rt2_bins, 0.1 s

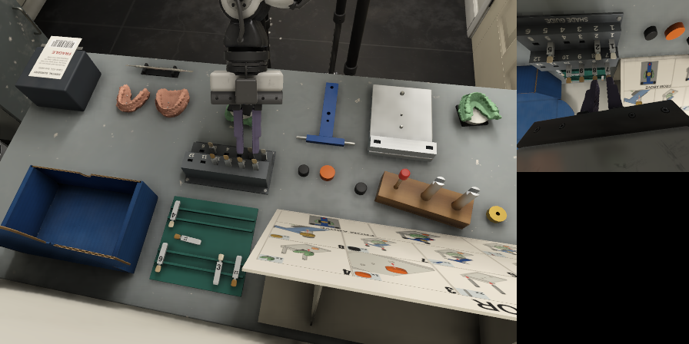R 730 -168 99, 70 -7 -71, 2 100 -8, 15. Base. Camera 1018 -112 609, -42 -7 -90, 2 100 -9

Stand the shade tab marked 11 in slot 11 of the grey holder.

0 132 123 131 124 135 140 221 128 128 128
